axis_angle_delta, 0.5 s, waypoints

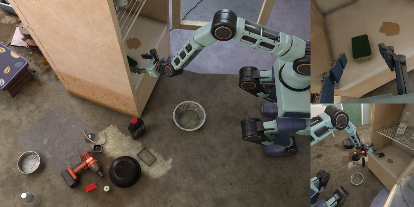R 752 -172 456, 68 -46 -57, -56 -83 0, 82. Camera 515 752 1959, 8 -42 -91, -100 -6 -6

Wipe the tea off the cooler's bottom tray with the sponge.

position: 3.4 -1.5 -1.8; rotation: 0.15 -0.48 0.87 0.5
